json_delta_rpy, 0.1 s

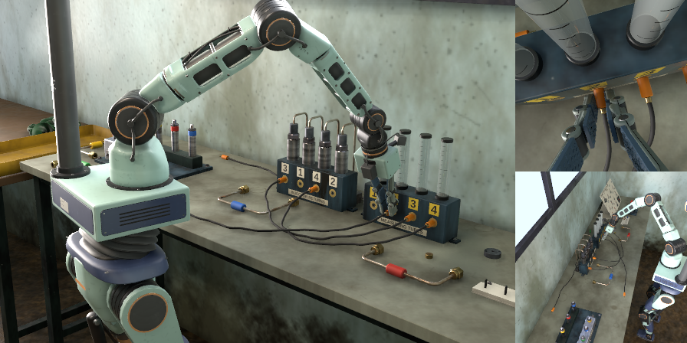R 653 -164 68, 39 8 -92, 21 -98 1, 13. Base. Camera -599 -1366 700, 54 78 -30, 82 -57 1

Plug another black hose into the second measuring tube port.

{"arm": {"position": {"x": -0.5, "y": -0.2, "z": 0.0}, "rotation": {"roll": 0.1, "pitch": 0.2, "yaw": 0.0}, "grip": 0.00}}
